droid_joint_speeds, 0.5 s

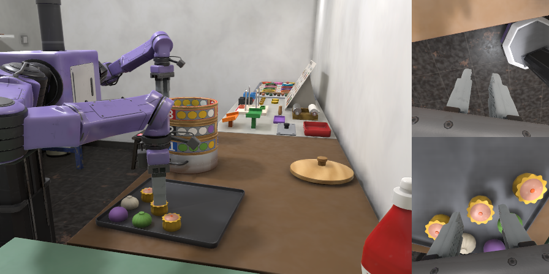R joints 72 76 100 132 -65 -105 -102, 376 -258 945, 0 0 -100, 19 -98 0, 54. L joints 133 104 71 134 39 149 -62, 317 389 1092, 0 0 -100, -57 -82 0, 28. Torso joints 785. Base. Camera 485 -1025 1303, 1 96 -27, 100 -1 0

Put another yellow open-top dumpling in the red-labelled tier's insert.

[-0.08, -0.02, -0.08, -0.03, -0.19, 0.14, -0.06, 0.43, 0.00, 0.00, 0.00, 0.00, 0.00, 0.00, 0.00, 0.70, 0.000, 0.000, 0.000, 0.000]
